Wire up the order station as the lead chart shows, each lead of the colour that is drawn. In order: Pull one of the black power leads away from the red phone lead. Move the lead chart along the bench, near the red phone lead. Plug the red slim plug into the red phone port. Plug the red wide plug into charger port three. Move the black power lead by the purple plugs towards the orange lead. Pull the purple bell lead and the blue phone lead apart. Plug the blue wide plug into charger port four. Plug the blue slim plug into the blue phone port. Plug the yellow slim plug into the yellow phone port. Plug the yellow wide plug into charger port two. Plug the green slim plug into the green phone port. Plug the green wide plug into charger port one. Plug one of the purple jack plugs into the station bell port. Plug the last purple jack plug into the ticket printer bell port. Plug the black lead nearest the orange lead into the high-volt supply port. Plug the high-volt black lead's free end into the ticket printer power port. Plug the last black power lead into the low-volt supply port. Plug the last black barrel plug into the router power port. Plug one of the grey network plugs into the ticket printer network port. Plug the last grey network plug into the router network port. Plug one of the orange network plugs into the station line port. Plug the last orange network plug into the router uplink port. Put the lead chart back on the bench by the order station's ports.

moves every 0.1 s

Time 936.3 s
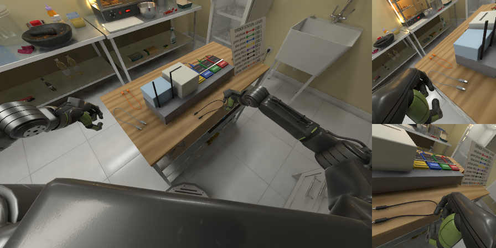C556 R548628368479598505500495600009t518529606i518564608m507543574r490540566l478539559e607584278 L415600320524597508532500405009t518470606i518436608m506457574r490460566l478460559e367552228 E507557

R470515542498486499500
R471516540498485498500
R474515537499486498500
R480519529499489498500
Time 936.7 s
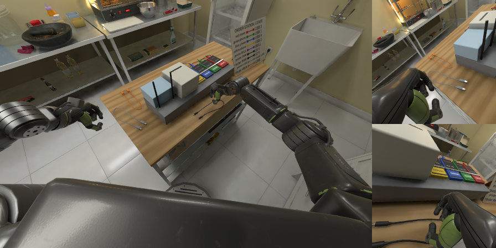C556 R536635384482598497479500598009t518529606i518564608m507543574r490540566l478539559e589583294 L415600320524597508532500405009t518470606i518436608m506457574r490460566l478460559e367552228 E507557

R487523520500493499500
R495522510500497500500
R501518502
R504510499501500500500
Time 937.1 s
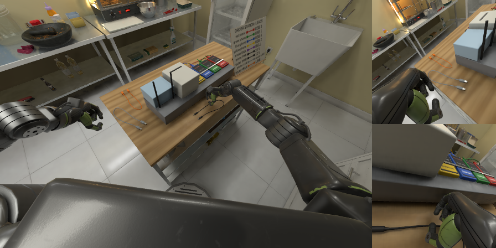C556 R533644388483598495474501597009t518529606i518564608m507543574r490540566l478539559e577584299 L415600319524597508532500405009t518470606i518436608m506457574r490460566l478460559e367552228 E507557

R503503499
hold
hold
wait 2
R501498498
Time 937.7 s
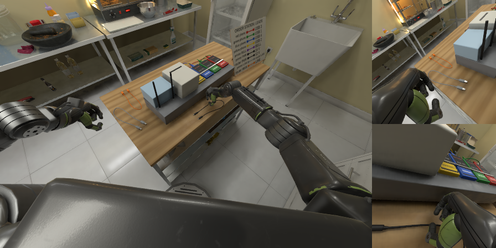C556 R534645388483598495474500597009t518529606i518564608m507543574r490540566l478539559e577584298 L415600320524597508532500405009t518470606i518436608m506457574r490460566l478460559e367552228 E507557

hold
hold
hold
R504506497
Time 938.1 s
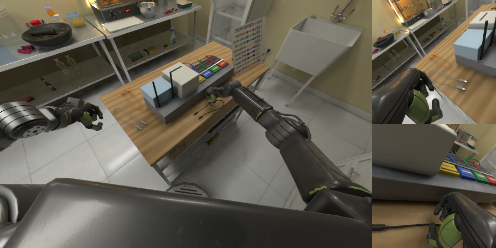C556 R534645388483598495474500597009t518529606i518564608m507543574r490540566l478539559e577584298 L415600320524597508532500405009t518470606i518436608m506457574r490460566l478460559e367552228 E507557

R505513496
R505515496
R502512498
R501510499
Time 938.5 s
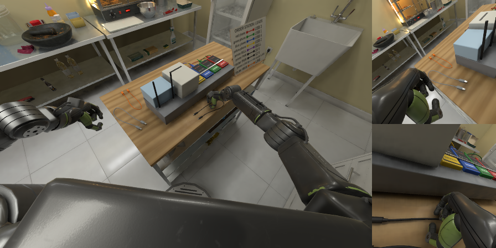C556 R535651387483598495474500597009t518529606i518564608m507543574r490540566l478539559e576587297 L415600320524597508532500405009t518470606i518436608m506457574r490460566l478460559e367552228 E507557

R500508499
R501508497
R501508497i500502500
Rt499499502
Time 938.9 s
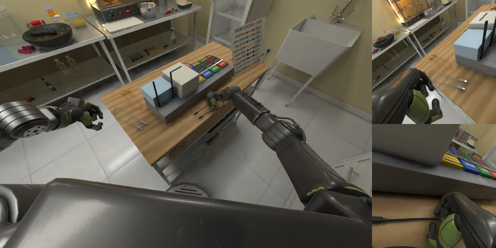C556 R535651388483598496474499597008t518530605i518564607m507543574r490540566l478539559e576587298 L415600320524597509532500405009t518470606i518436608m506457574r490460566l478460559e367552229 E507557

Ri499502501
Rt499503502i500497501
R501506498t500504502
R501504498i501496501
Ri500496501
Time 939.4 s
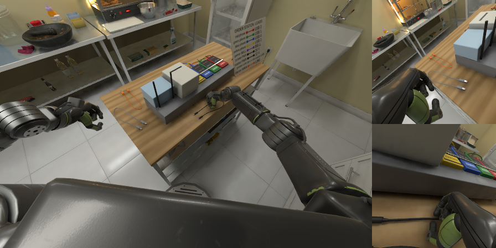C556 R535651388483598496474500597004t518533606i518561608m507543574r490540566l478539559e576587298 L415600320524597509532500405009t518470606i518436608m506457574r490460566l478460559e367552229 E507557

Ri501495500
Rt499502500i500495500
Rt499497500i500495500
R501504498i500496501
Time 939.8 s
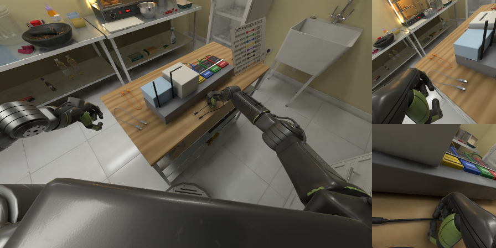C556 R535651388483598496474500597001t518533605i519555607m507543574r490540566l478539559e576587298 L415600320524597508532500405009t518470606i518436608m506457574r490460566l478460559e367552229 E507557

R501503498t500497501i501496501
R501502497i501496500
Ri501496500
Ri500496499
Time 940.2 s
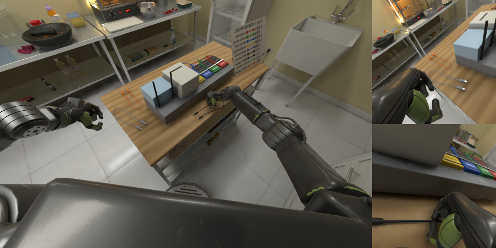C556 R535651388483598496474500597000t518532605i520550607m507543574r490540566l478539559e576587298 L415600320524597508532500405009t518470606i518436608m506457574r490460566l478460559e367552228 E507557

Rt500502500i500499499
Rt500506498i500496497m500500497r500500498l501501498
Rt501509497i502493495r500500497
Rt501509497i502492495m500500497l501500497
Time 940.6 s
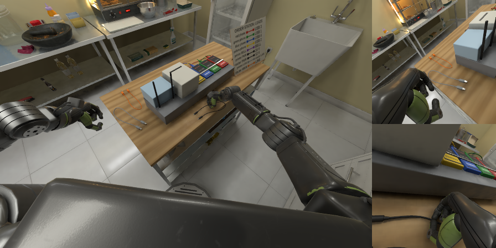C556 R535651388483598496474500597000t518536605i520549606m507544572r490540564l479540558e576587298 L415600320524597508532500405009t518470606i518436608m506457574r490460566l478460559e367552228 E507557

Ri502491495m500500497r500500497l500500498
Rt500509497m500500497r500500497l500500498
Rm500500497r500500497l500500498
R501501498i502491494m500500497r500500497l501501498
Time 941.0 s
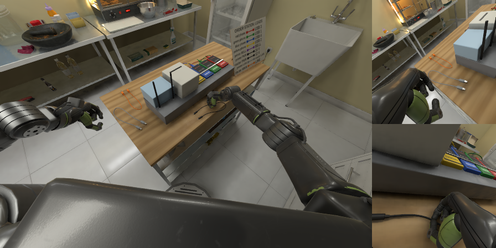C556 R535651388483598496474500597000t518536605i520549607m507544568r490540560l479540555e576587298 L415600320524597508532500405009t518470606i518436608m506457574r490460566l478460559e367552228 E507557

R501498498m500500497l501501498
R501494498m500500497r500501497l500501498
R501491499t501509496m500500497l500500498
R501489499t501508496i502491494l500500498e506494502
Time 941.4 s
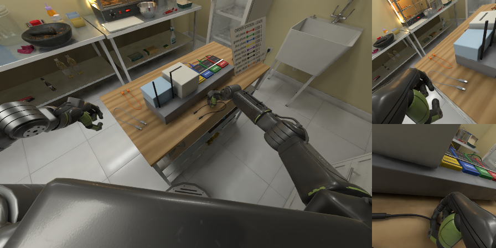C556 R535649387483598495474500597000t518536606i520549608m507544564r490541557l479541552e577587297 L415600320524597508532500405009t518470606i518436608m506457574r490460566l478460559e367552228 E507557

R501489499t500505498i501494496m500501498r499501499l500501498
R501487499t500504498l500501499
R500483498r500502499
R501478499i500495496
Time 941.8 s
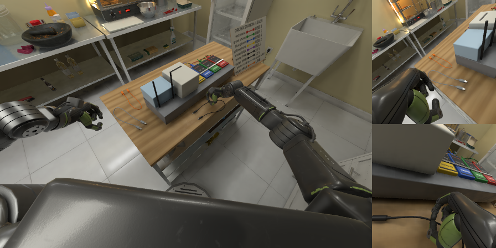C556 R535643387483599495474500597000t518535606i521548608m507545563r490542556l478542551e580584298 L415600320524597508532500405009t518470606i518436608m506457574r490460566l478460559e367552228 E507557

R501478499r500501500
R501482499
R501491499
Rl500500501
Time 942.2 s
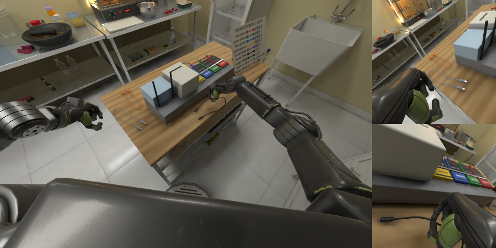C556 R535637387483599495474500597000t518535606i519549608m507545563r490543556l478542551e582582298 L415600320524597508532500405009t518470606i518436608m506457574r490460566l478460559e367552228 E507557

R500499499t500505498m499500501
hold
hold
hold
